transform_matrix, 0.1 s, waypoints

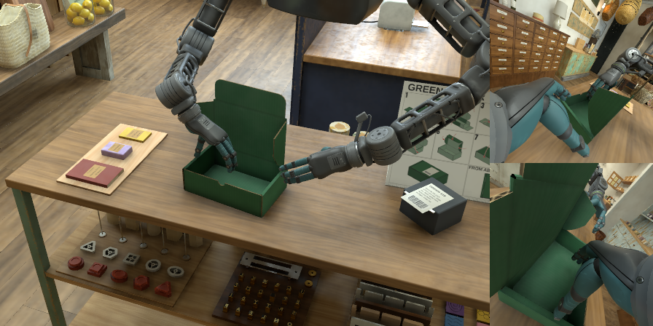R 480 -60 935, -3 2 -100, -9 100 2, 96, tips 15 -12 123, 21 106 124, 4 106 125, -12 107 122. L 427 176 980, -27 -78 -57, -94 33 -1, 96, tips 15 12 123, 21 -106 124, 4 -106 125, -13 -107 122. Base. Camera 1488 665 1776, -70 -44 -57, -53 85 1
right matrix: -0.996 -0.087 -0.029 0.480 -0.087 0.996 0.020 -0.060 0.027 0.022 -0.999 0.935; gripper: 0.096; thumb: 0.015 -0.012 0.123; index: 0.021 0.106 0.124; middle: 0.004 0.106 0.125; ring: -0.012 0.107 0.122
left matrix: -0.201 -0.943 -0.267 0.427 -0.533 0.334 -0.778 0.176 0.822 -0.014 -0.569 0.980; gripper: 0.096; thumb: 0.015 0.012 0.123; index: 0.021 -0.106 0.124; middle: 0.004 -0.106 0.125; ring: -0.013 -0.107 0.122
base: 0.000 0.000 0.000

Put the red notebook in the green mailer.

right matrix: -0.998 -0.064 -0.027 0.483 -0.065 0.998 0.023 -0.098 0.026 0.025 -0.999 0.948; gripper: 0.095; thumb: 0.015 -0.013 0.123; index: 0.021 0.105 0.124; middle: 0.004 0.105 0.125
left matrix: -0.347 -0.896 -0.277 0.441 -0.539 0.433 -0.723 0.182 0.768 -0.102 -0.633 0.977; thumb: 0.015 0.013 0.123; middle: 0.004 -0.107 0.125; ring: -0.012 -0.107 0.122
